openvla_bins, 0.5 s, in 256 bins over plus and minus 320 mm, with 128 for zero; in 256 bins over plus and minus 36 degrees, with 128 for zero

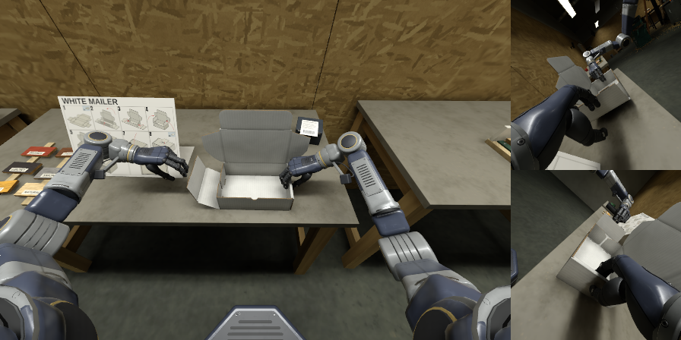R 129 56 688, -21 64 74, -98 -16 -14, 4, tips 16 44 122, 22 63 124, 6 63 124, -11 43 57, -22 42 51. L -267 17 656, 50 58 65, -86 35 36, 44, tips 15 -17 125, 24 -76 126, 6 -77 126, -10 -40 66, -22 -39 60. Base. Head 0 48. Camera 596, 0 -67 -74

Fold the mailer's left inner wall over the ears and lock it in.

128 128 128 128 128 128 0 128 128 128 128 128 128 128 128 128 128 128 128 128 128 128 130 130 131 128 132 125 120 128 128 128 128 128 128 128 128 128 128 128 128 128 128 128 128 128 128 128 128
